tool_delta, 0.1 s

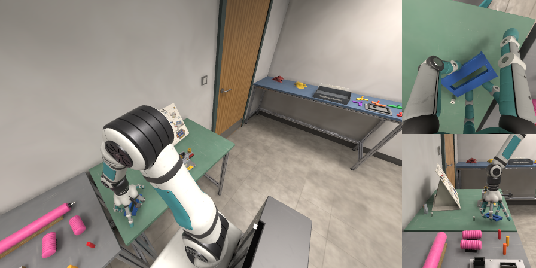R -359 727 318, -3 100 1, -100 -3 -4, 60, tips 0 -37 146, 96 -31 143, 22 31 146, -22 31 146, -92 -30 144. Base. Camera 771, 0 63 78, 100 0 0

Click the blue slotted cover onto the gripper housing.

R481484464490494507485t500516494i504499497m493487495r507487495l502501501
